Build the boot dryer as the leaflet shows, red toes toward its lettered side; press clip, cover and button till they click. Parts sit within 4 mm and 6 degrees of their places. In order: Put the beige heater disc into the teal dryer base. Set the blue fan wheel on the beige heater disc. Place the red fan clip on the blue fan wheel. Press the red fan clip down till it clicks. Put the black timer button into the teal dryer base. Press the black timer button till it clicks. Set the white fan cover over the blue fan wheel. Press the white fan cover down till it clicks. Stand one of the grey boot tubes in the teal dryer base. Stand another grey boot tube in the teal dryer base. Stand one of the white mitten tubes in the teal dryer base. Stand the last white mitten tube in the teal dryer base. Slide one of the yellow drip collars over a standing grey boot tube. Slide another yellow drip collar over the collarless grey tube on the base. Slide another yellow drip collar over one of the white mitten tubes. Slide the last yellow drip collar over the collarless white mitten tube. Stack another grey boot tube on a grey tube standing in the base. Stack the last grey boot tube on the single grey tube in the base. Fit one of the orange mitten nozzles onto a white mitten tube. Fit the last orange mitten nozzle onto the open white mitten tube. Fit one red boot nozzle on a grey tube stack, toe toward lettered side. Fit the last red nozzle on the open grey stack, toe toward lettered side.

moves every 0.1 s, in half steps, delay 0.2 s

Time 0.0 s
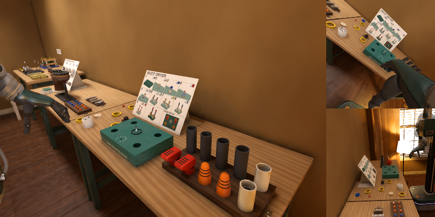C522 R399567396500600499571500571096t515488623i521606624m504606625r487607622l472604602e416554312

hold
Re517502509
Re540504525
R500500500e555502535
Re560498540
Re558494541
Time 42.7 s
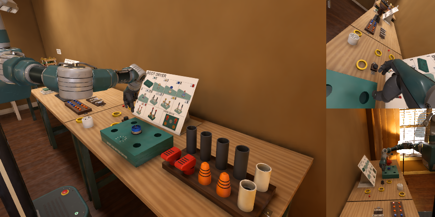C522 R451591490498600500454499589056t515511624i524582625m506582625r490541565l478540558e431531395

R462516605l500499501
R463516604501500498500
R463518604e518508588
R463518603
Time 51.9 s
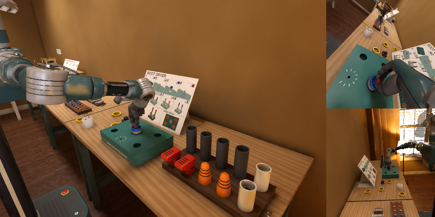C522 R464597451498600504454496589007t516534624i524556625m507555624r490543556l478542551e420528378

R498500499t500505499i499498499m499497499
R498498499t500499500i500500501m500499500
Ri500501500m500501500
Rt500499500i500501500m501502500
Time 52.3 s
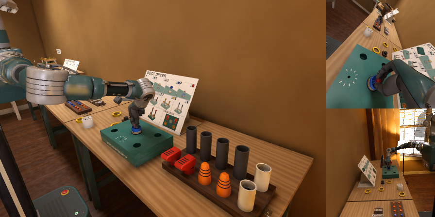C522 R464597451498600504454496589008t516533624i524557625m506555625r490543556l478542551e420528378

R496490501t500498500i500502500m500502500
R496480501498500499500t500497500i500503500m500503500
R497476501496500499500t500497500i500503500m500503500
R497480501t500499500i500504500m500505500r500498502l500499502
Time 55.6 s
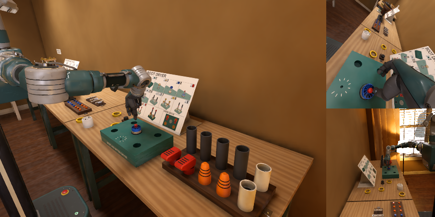C522 R460587458500600500454500589044t515518624i524576626m506576625r490540566l479539560e421527379

R461528595
R461528595
R459528594
R459528594e531518560
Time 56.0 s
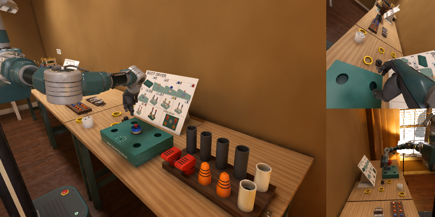C522 R453591478500600500454500589049t515515624i524579625m506578625r490540566l479539560e427532388

R460528590
R465526583
R469528570
R476530555
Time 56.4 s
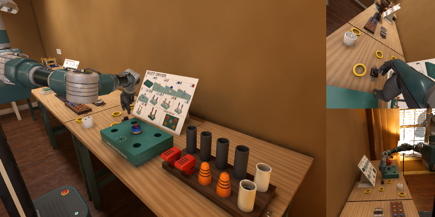C522 R444598498500600500454500589049t515515624i524579625m506578625r490540566l479539560e434536402

R485528535
R489524520
R495514509
hold
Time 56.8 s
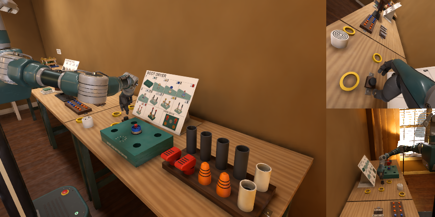C522 R439605511500600500454500589049t515515624i524579625m506578625r490540566l479539560e437542413

hold
hold
R495518496t500506500i500495500m500496500
R493536496
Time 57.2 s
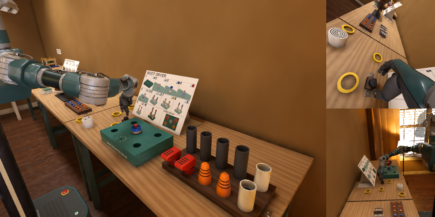C522 R439606512500600500454500589049t515515624i524579625m506578625r490540566l479539560e437542413

R494540498t500505500i500495500m500496500
R497532501t500504500i500494500m500496500
R496518499t500504500i500494500m500496500
Rt500504500i500494500m500496500
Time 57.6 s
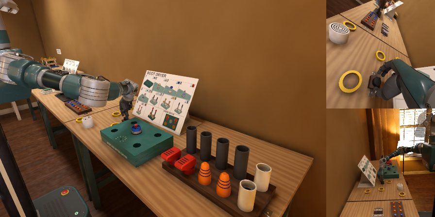C522 R439614511500600500454500589037t515521624i524572626m506573625r490540566l479539560e437545414

R498498499t500504500i500494500m500496500
Rt500504500i500494500m500496500
Rt500504500i500494500m500496500
Rt500504500i500499500m500496500
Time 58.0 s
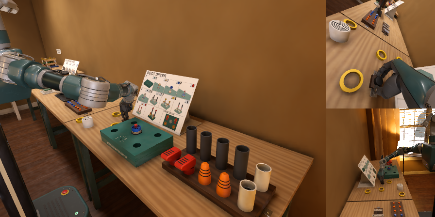C522 R439615511500600500454500589025t515526624i524565626m506568625r490540566l479539560e437545414

Rt500499500m500496500
R497496501m500496500
R497482501t500507499i499494499m500499500
R498464499t501517496i498491498m500496498r500501498l500500498e502478492
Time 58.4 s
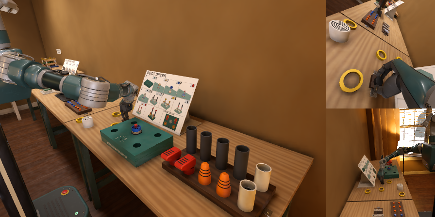C522 R439614511500600500454500589023t515526625i524564626m506565625r490540566l479539560e437545414

R498442493t502523493i498489496m500493496r500500497
R499428483t502517495i499491497m500493497r500500497l501500497
R502434454i499490497r500500497
R507448425r500500497l501501497
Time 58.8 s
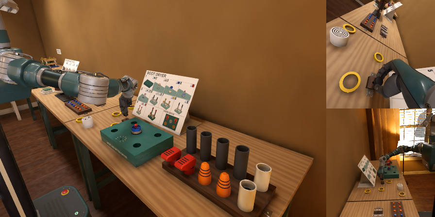C522 R439605510500600500454500589020t515529624i524563626m506565625r490540564l479539558e437541412

R507470406r500500497
R509486400t503519494i497489496m500492496r500500497l500500498
R510494398t503521493i497488496m500491496r500501497l500500498
R512494399t503519494i498489496m500492497l500500498
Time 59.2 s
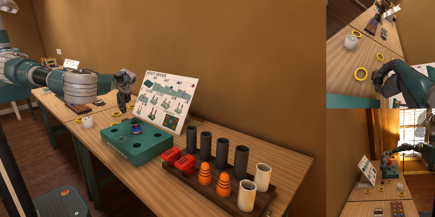C522 R441596490500600500454500589019t515529624i524562626m506565625r490540560l479540554e431534394

R510496398t503515495i499491497m500494498r499501498l500501498
R509494400
R509494400r500501499l500501499
R510496398l500501499
